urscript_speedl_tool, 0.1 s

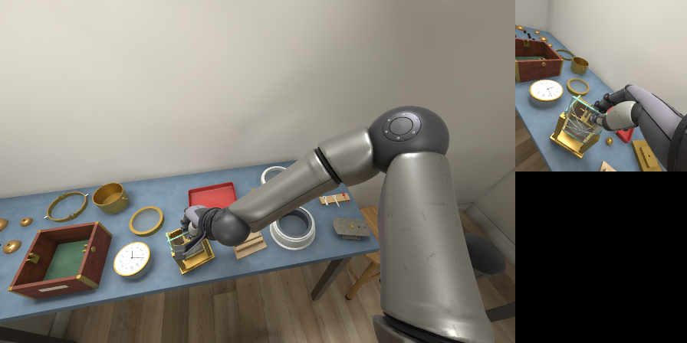R -169 512 262, -38 92 -10, -47 -9 88, 0, tips 13 34 104, 21 45 105, 7 44 105, -8 29 55. Base. Camera 691, 0 74 67, 100 0 0

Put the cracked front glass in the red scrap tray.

speedl(in_tool([0.071, 0.018, -0.171, 0.00, 0.00, 0.00]), a=5)
rq_move(255)
set_thumb([0.000, 0.000, 0.000])
set_index([0.000, 0.000, 0.000])
set_middle([0.000, 0.000, 0.000])
set_ring([0.000, 0.000, 0.000])
set_base([0.000, 0.000, 0.00])
